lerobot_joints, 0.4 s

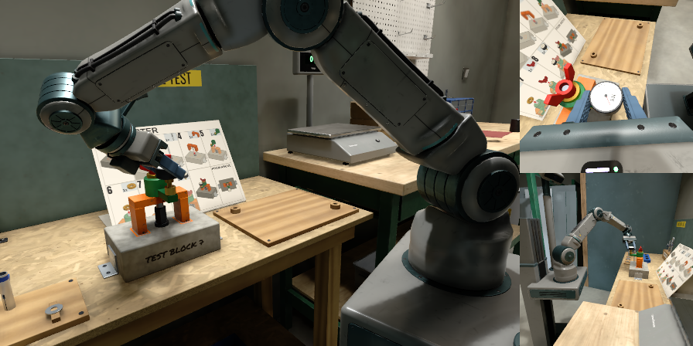R joints -51 43 -14 74 -33 94 -53, 535 246 200, 11 -77 -63, -99 -13 -1, 49. Torso joints 462. Base. Camera -7 603 355, 62 -74 -25, -77 -64 -2
{"j1.pos": -51.2, "j2.pos": 42.7, "j3.pos": -14.4, "j4.pos": 73.5, "j5.pos": -32.7, "j6.pos": 93.8, "j7.pos": -52.7, "grip.pos": 44, "t1.pos": 462.1, "forward.pos": 0.0, "left.pos": 0.0, "turn_left.pos": 0.0}

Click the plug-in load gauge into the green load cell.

{"j1.pos": -51.0, "j2.pos": 44.1, "j3.pos": -14.1, "j4.pos": 74.3, "j5.pos": -32.4, "j6.pos": 92.1, "j7.pos": -51.4, "grip.pos": 35, "t1.pos": 462.0, "forward.pos": -0.1, "left.pos": 0.0, "turn_left.pos": 0.0}
